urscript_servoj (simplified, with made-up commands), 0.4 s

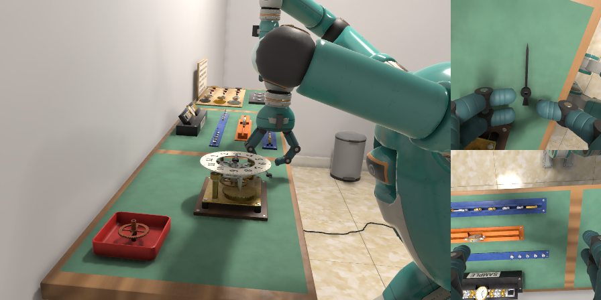R joints 150 98 -89 107 -61 110 134, 416 -338 212, 0 0 -100, 0 100 0, 126, tips 0 -75 146, 12 74 147, -12 74 147. L joints 134 36 -85 107 -75 80 -70, 395 -55 28, 3 0 -100, -98 -20 -3, 20, tips 0 19 129, 12 -18 131, -12 -18 131. Torso joints 360. Base. Camera 446 903 355, 6 -95 -30, -100 -8 5
right: servoj([2.6236, 1.7125, -1.5541, 1.8697, -1.0676, 1.9160, 2.3404])
right: rq_move(0)
right: set_thumb([0.000, -0.075, 0.146])
right: set_index([0.012, 0.074, 0.147])
right: set_middle([-0.012, 0.074, 0.147])
left: servoj([2.3434, 0.6321, -1.4803, 1.8689, -1.3163, 1.4033, -1.2237])
left: rq_move(215)
left: set_thumb([0.000, 0.019, 0.129])
left: set_index([0.012, -0.018, 0.131])
left: set_middle([-0.012, -0.018, 0.131])
set_torso([0.360])
set_base([0.000, 0.000, 0.0000])

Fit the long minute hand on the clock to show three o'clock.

left: servoj([2.3170, 0.6209, -1.5007, 1.8807, -1.3527, 1.3790, -1.1993])
left: set_thumb([0.000, 0.018, 0.129])
left: set_index([0.012, -0.019, 0.131])
